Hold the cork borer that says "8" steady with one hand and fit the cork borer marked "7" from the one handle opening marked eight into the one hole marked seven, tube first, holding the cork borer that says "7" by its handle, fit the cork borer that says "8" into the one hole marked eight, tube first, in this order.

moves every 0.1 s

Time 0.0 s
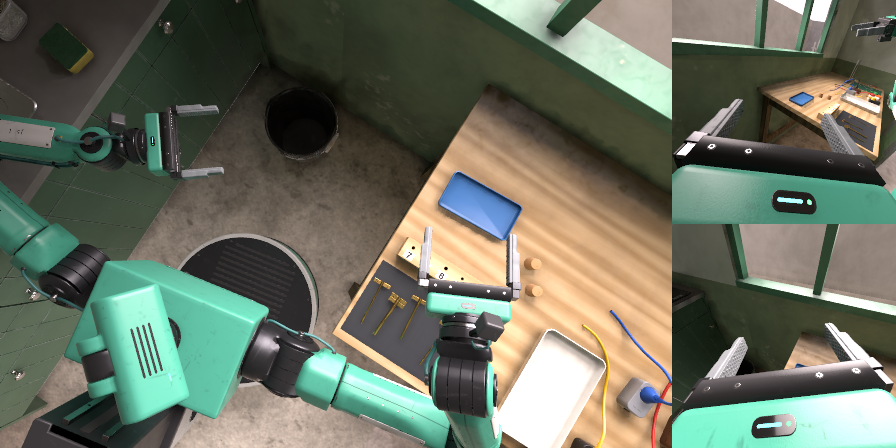C586 R548658259518529594597480488110e565715156 L443695308599507510510498401110e296689311

R499499499 L499499499
R499498499 L499498499
R499495499e500496500 L499496499e500497501
R498491499e500492500 L499492500e500494501
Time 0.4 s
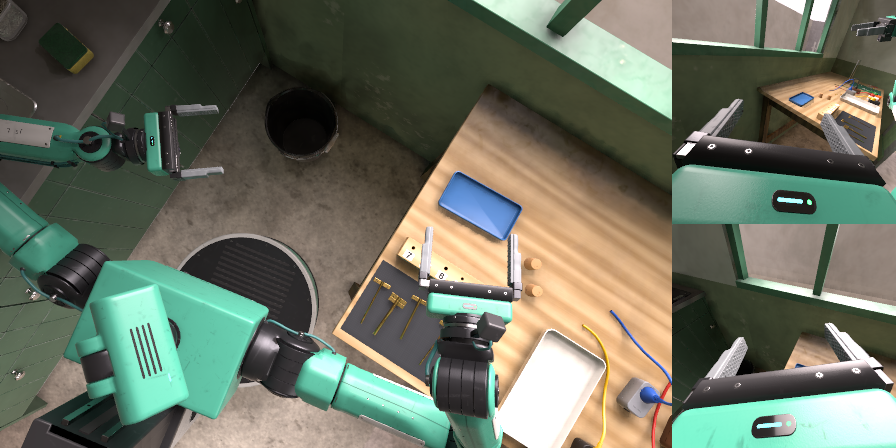C586 R549657259517529594597481488110e565714156 L443694308599507510510498401110e296689311

R498488499e500489500 L499488500e500490501
R499485499e500486500 L499485499e500486501
R499482499e500482500 L499482499e500482501
R499479499e500480500 L499479499e500480500
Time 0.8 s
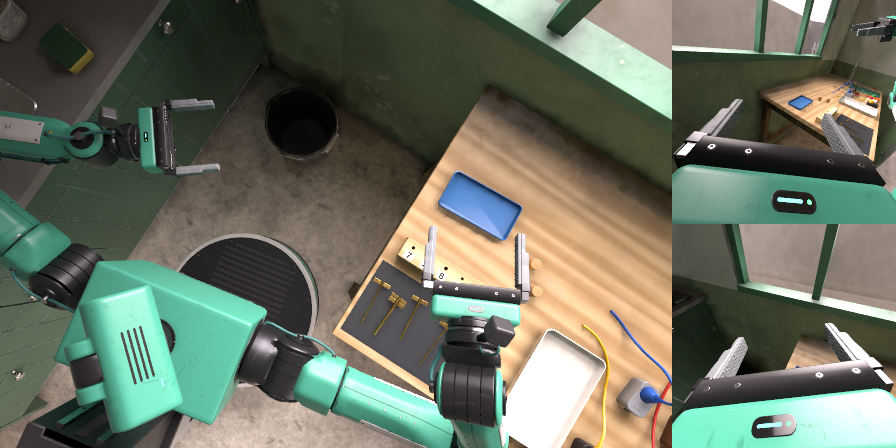C586 R548650259517529594597481488110e565708156 L443687308599507510510498401110e296682311

R499476500e500477500 L498476499e500477498
R499473500e499473500 L498473499e500474497
R498473499e500475500 L499474499e500475499
R498476499e500477501 L499477499e501478500
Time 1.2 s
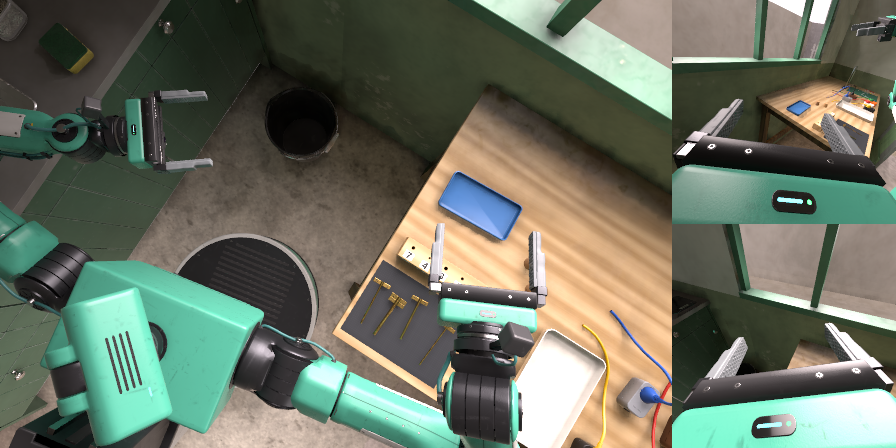C586 R548639259517530594597480488110e565697156 L443676308599507510510498401110e296672310

R499479500e500479500 L499479500e500480500
R499480499e500481500 L499480500e500481501
R499479498e500481500 L499480499e500481501
R499480499e500481500 L499480499e500481501
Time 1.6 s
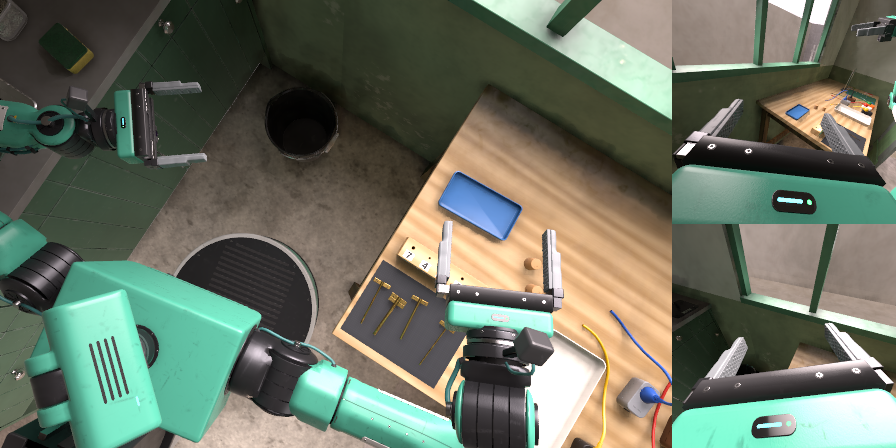C586 R549630259517530594597481488110e565688156 L443668308599507510510498401110e296663310

R499479499e500480500 L499479499e500480500
R499479499e500480500 L499479499e500480500
R498479499e500480500 L499480499e500481500
R498482499e500482500 L498482499e500483501
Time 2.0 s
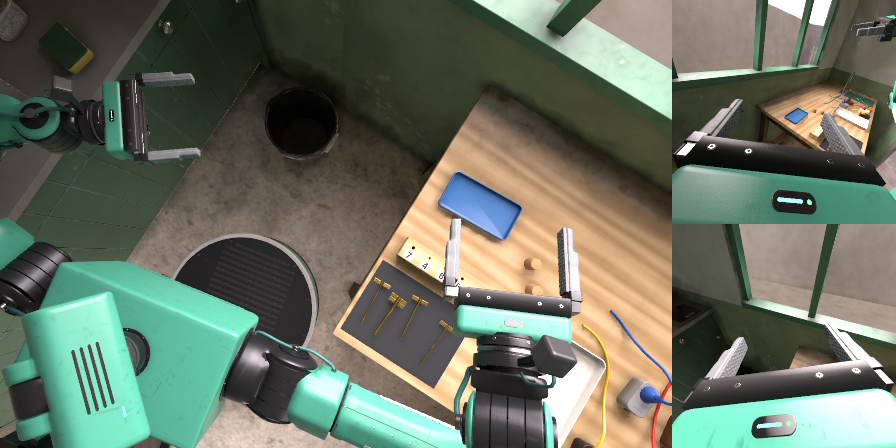C586 R548622259517530594597481488110e564680156 L443659308599507510510498401110e296654310

R499482499e500482500 L498482500e500483502
R499479499e500480500 L499479500e500480501
R499478500e500479501 L499478499e501479500
R498479499e500479501 L499479498e501480500
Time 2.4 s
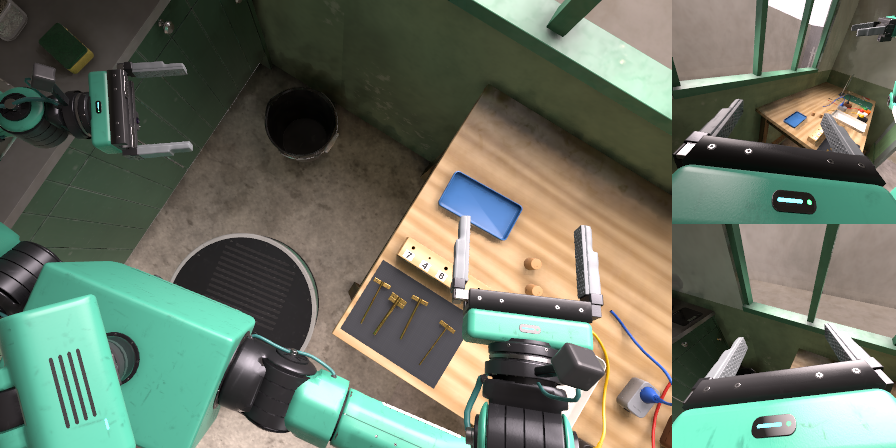C586 R549613259517530594597481488110e565671156 L443651308599507510510498401110e296646310

R498479499e500480500 L499480499e500481500
R498480499e500482500 L499481499e500482501
R499481499e500482500 L498481499e500482501
R499479499e500480500 L498479499e500480501
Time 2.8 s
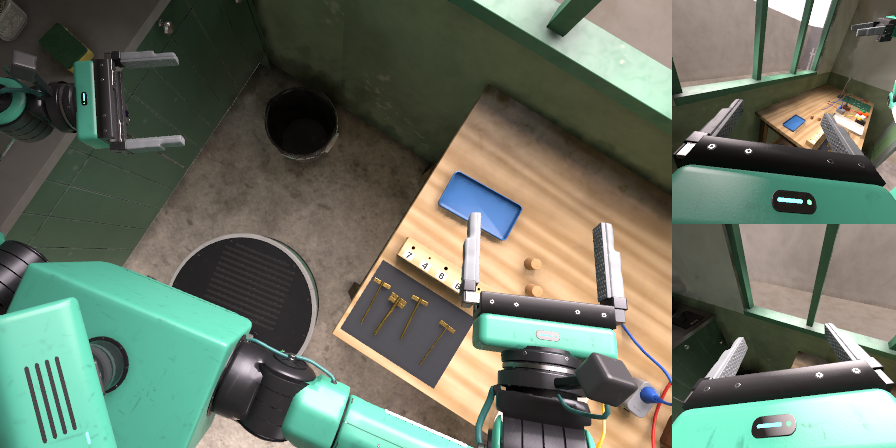C586 R549605259517530594597481488110e565663156 L443642308599507510510498401110e296638310

R499477499e500478500 L499477500e500478500
R498478499e500478500 L499478499e501479500
R498479499e500480500 L499480499e501481501
R499481499e500481500 L499481499e500482502
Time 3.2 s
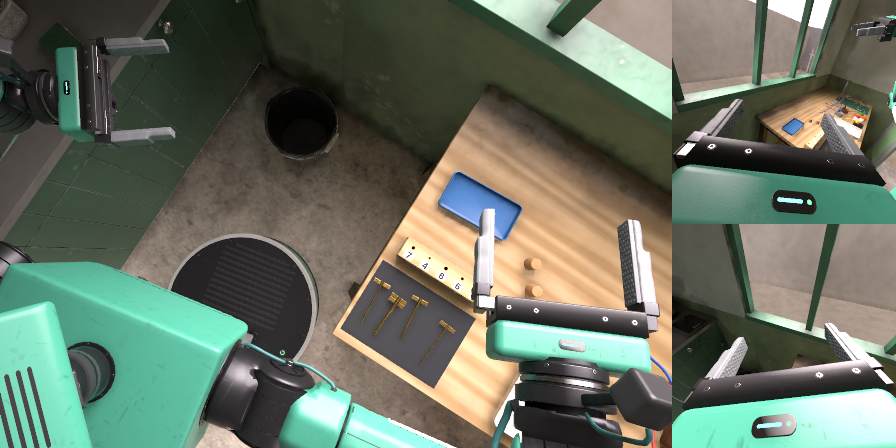C586 R548596259517530594597481488110e565654156 L443633308599507510510498401110e296629310

R499480499e500481500 L498480500e500481501
R499478499e500479500 L498479499e500480501
R498477499e500478500 L499478499e501478501
R498477499e500478500 L499477499e501478500
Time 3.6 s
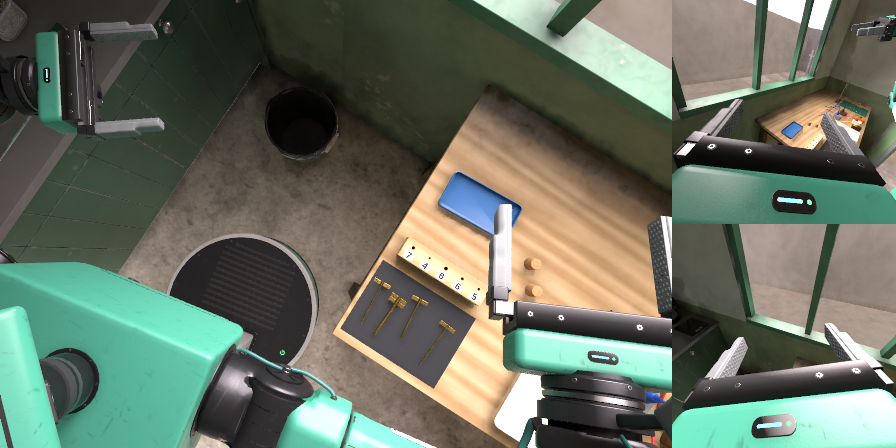C586 R548587259517529594597480488110e565645156 L443624308599507510510498401110e296620310

R499479499e500479500 L499479499e500480500
R499479499e500480500 L499480499e500481500
R498481499e500482500 L499481499e500482501
R498481499e500481500 L498480499e500482501
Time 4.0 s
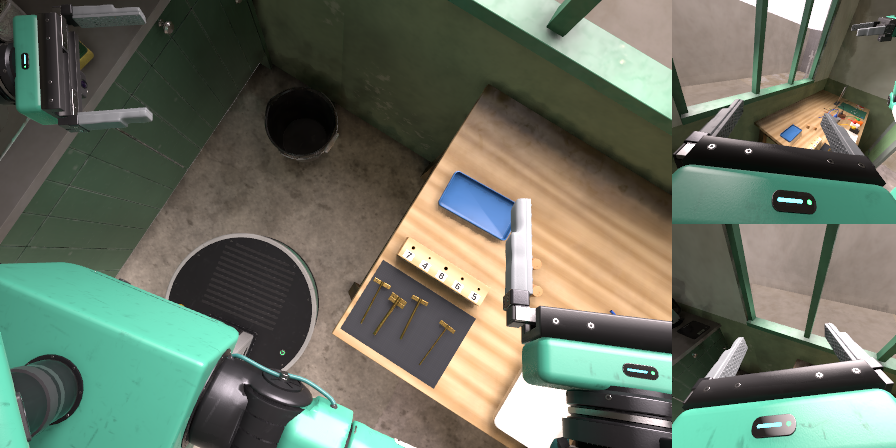C586 R548579259517530594597481488110e564636156 L443616308599507510510498401110e296611310

R499480499e500481500 L498480499e500481501
R499479499e500480501 L498480499e500480501
R498481499e501482501 L499482499e501482503
R498484499e501484500 L499484499e501485504
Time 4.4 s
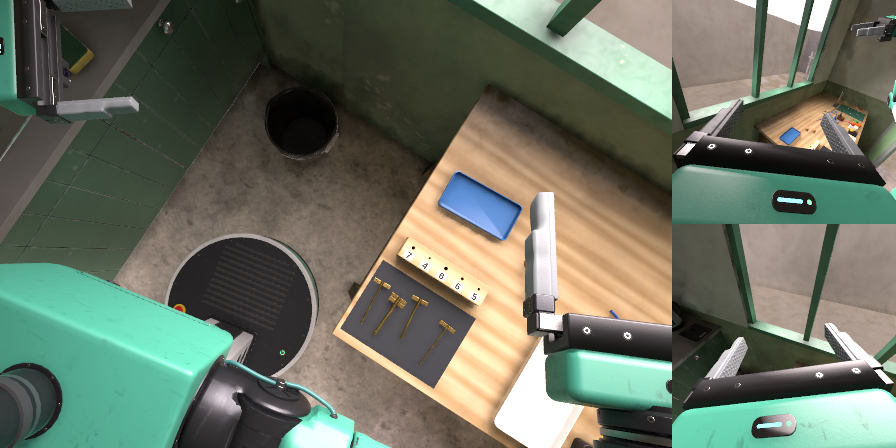C586 R548571259517529594597481488110e565628156 L443608308599507510510498401110e296603310

R499487499e500488500 L499488499e501489503
R498491499 L498492499e500493501
R498495499 L498495499
L499497499
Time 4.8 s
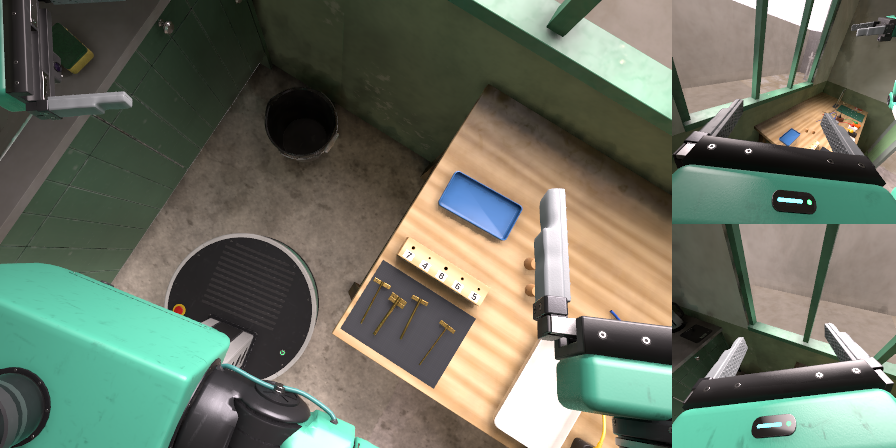C586 R549568259517530594597481488110e565625156 L443606308599507510510498401110e296599311

hold
hold
hold
R499504499499501500460 L501503498500500500460
R499512498497501501460 L505508497499500500460
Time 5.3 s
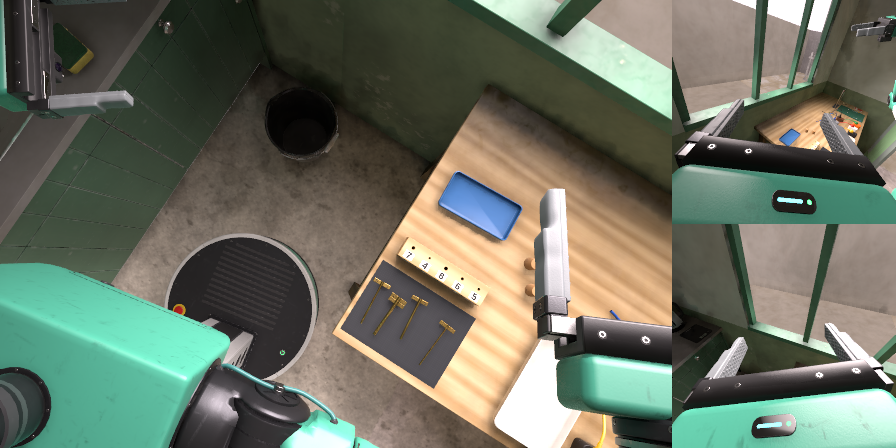C586 R549569259518530594597481488106e565625156 L443606308599507510510498401098e296600312

R500525498494502503460 L511516495498501501460
R502536498491503505460 L516523493498501501460
R502546498489504506462 L521530491497501501468
R502553498487505506500 L523534490496501502500
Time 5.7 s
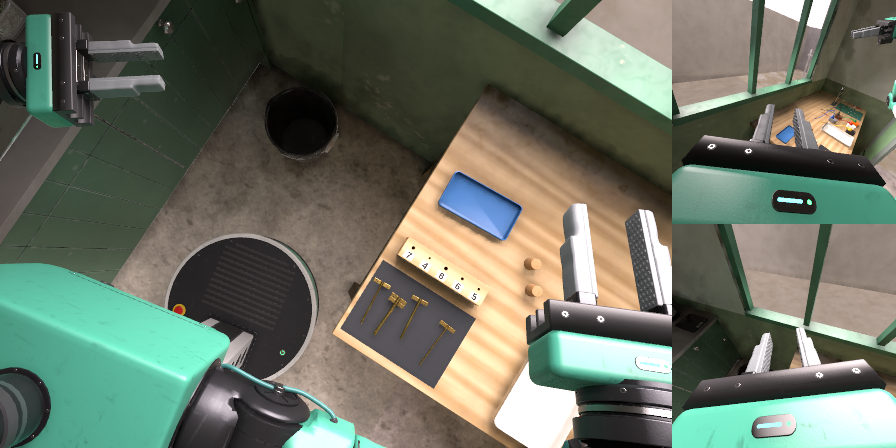C586 R550584258519542589598486485028e565632156 L450616305599509509509495401026e305606321

R502555497486506506500 L524535489496501502500
R501555496486506506500 L524535488497501502500
R501555496487505507500 L524536488497501502500
R501555496487505507500 L524535489496501502500
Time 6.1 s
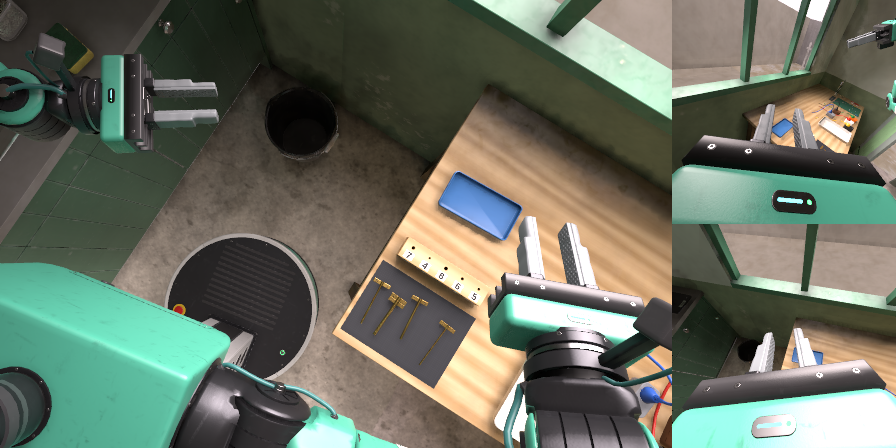C586 R551608258521560577598492479028e566642157 L462632301599513507508490401026e322615332

R501555496486505507500 L524535490496501502500
R501555496486505506500e496514496 L524536490496502502500
R501554496486505506500 L523536489496502502500
R500553495486506507500 L523535489497501502500
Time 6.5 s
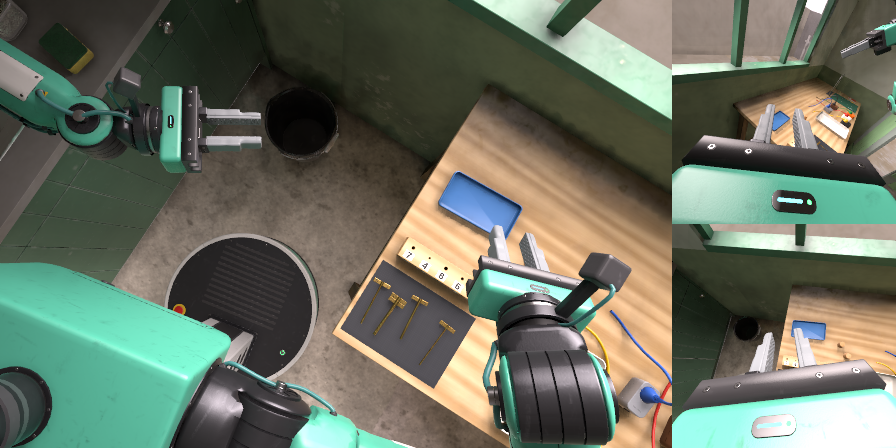C586 R552633256519577561596497473028e564651155 L473648296599516504506484402026e338628339

R500553495487506506500 L521535486497501502500
R500554495487505506500 L519535483496501502500
R500553496487505507500 L516535480496501502500
R500553496487505507500 L514534477496501502500
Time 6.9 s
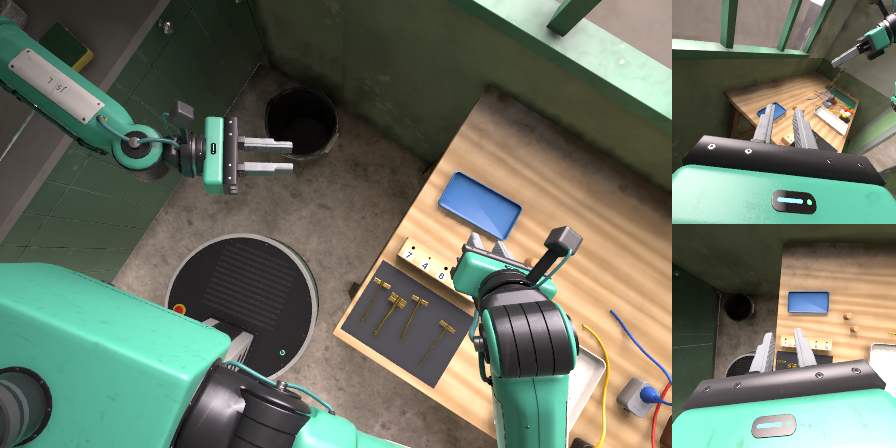C586 R553657255515589544594501465028e562657153 L482664289598520501505479402026e352642341

R500553495486505506500 L513534474496501502500
R500553495486506506500e501492496 L512534473496501502500
R499552494487506506500e501491497 L511534473496501502500
R497551492488505506500e501492499 L511534473496501502500
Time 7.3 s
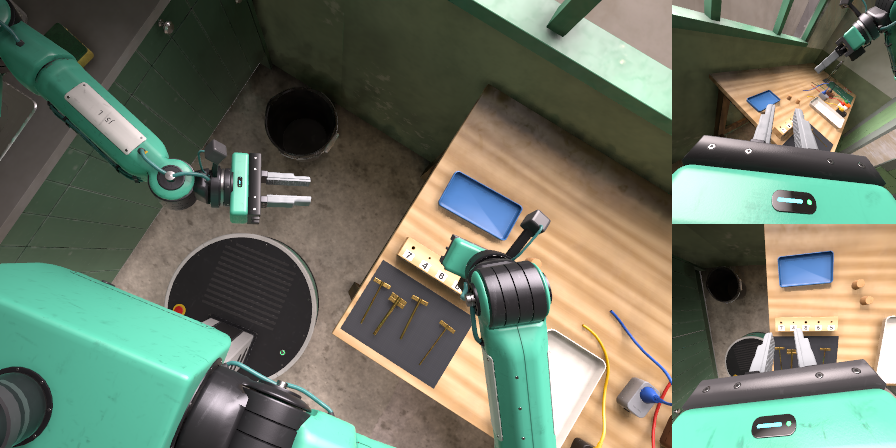C586 R553681253508597524590503457028e562655152 L488679278597523498505473404026e364657339

R494548487490504505500e499497496 L511534472496502502500
R490546481491503504500e495509492 L512535472496502502500
R485542475493503504500e489520487 L512534473496501502500
R482540471494503503500 L511533473496501502500
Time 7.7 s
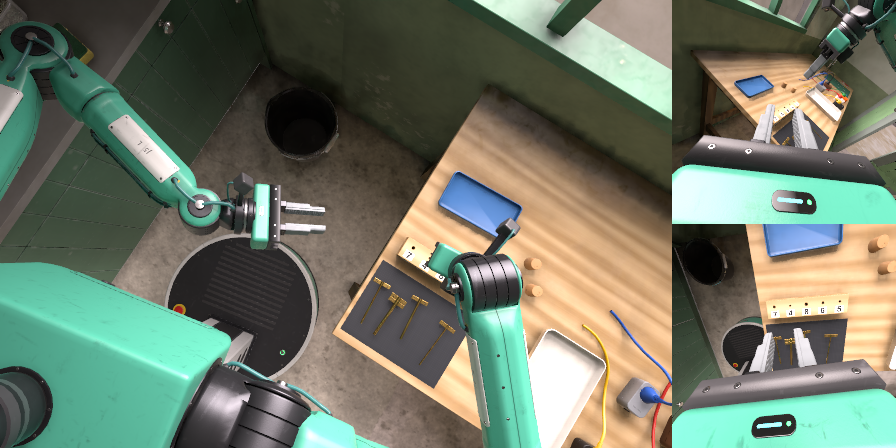C586 R550701245502599510588503452028e559659148 L494695266597526495504467406026e374672333

R481540468494502502500 L509530475496501502500
R480539468495502502500 L508525480497501502500
R480539469495502502500 L505517486498501501500
R480539469495502502500 L503511491
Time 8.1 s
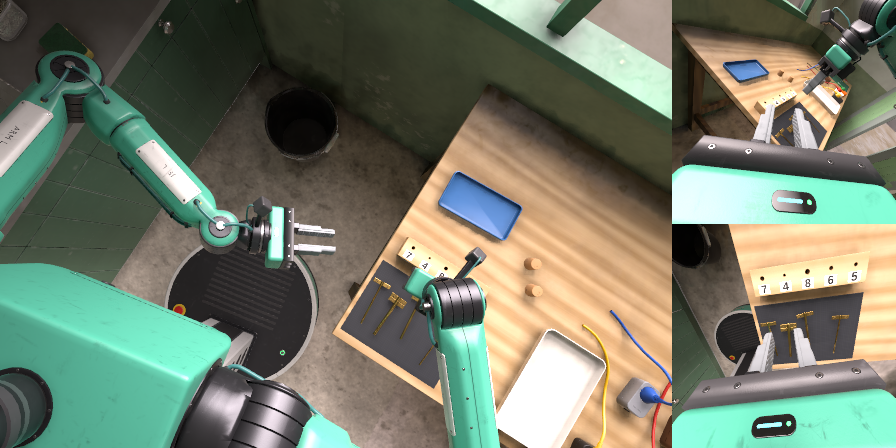C586 R541719232498600502586503449028e549670138 L498706257596528492503463407026e379682327

R481539469494502503500e482508481 L500505496499500500500
R481539469494502503500 L499501498
R483538473493503503500
R485536477492503504500
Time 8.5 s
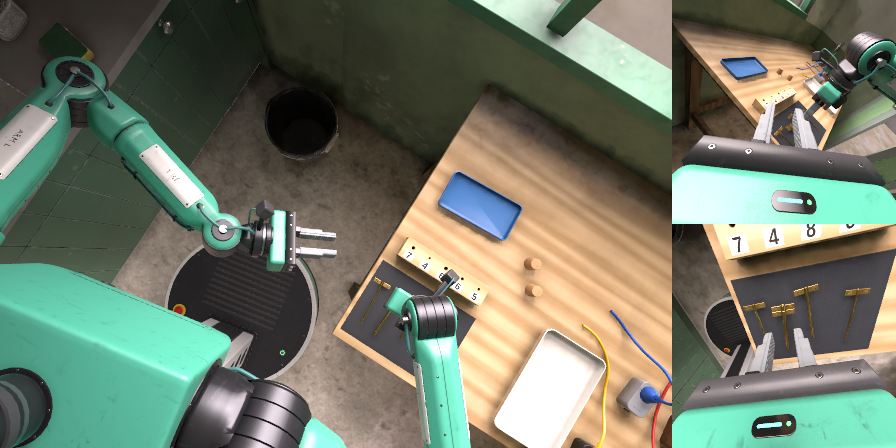C586 R534737220494600493584502446028e541674131 L498707256596528492503462408026e380684326

R488531482491503504500
R491525487491504504500
R495516493494503503500 L499499500
R497509496496502502500
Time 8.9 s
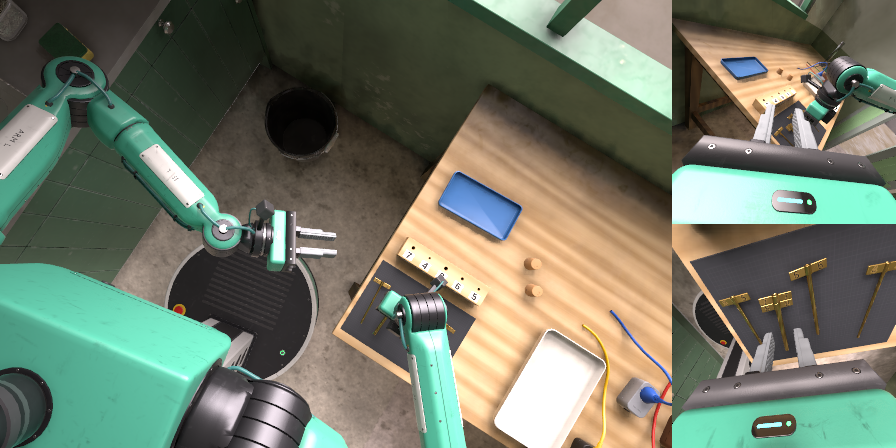C586 R530748214487598482581500442028e542676133 L498707256596528492503462408026e380684326

R498504498
R498500499
hold
hold
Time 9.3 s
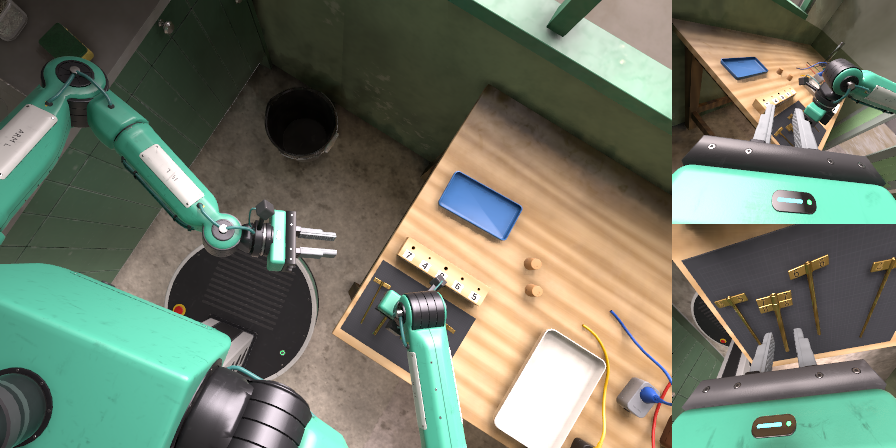C586 R530749214486597481581500441028e542676133 L498707256596528492503462408026e380684326

hold
hold
hold
R498498499 L498498499
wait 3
R499500500
R498502500
